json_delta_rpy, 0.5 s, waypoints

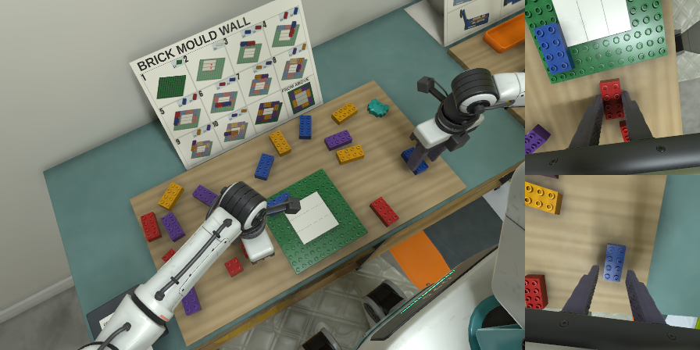R 345 -299 60, 0 0 -100, -16 -99 0, 46. L 408 140 41, 0 0 -100, -98 19 0, 30. Base. Camera 206 196 834, 39 -19 -90, -56 -83 -6

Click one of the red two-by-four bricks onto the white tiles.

{"left": {"position": {"x": 14.7, "y": -50.2, "z": 49.0}, "rotation": {"roll": -0.3, "pitch": -0.1, "yaw": 1.9}, "grip": 0.01}, "base": {"forward": -0.1, "left": 0.1, "turn_left": 0.0}}
